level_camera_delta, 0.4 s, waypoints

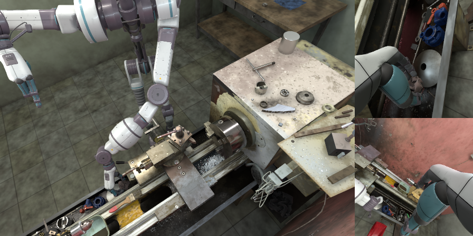R -588 575 541, -12 99 -9, 52 -1 -85, 76, tips 21 -8 154, 21 123 155, 9 54 93. L -438 1275 400, 38 93 4, 17 -12 98, 47, tips 21 -23 153, 30 -90 154, 6 -90 155. Camera 1342, -6 82 57, 100 8 0

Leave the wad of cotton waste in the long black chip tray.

R500500500500500500501t500500500i500500500m500500500 L499509500500500500485t501496500i500502500m500502500
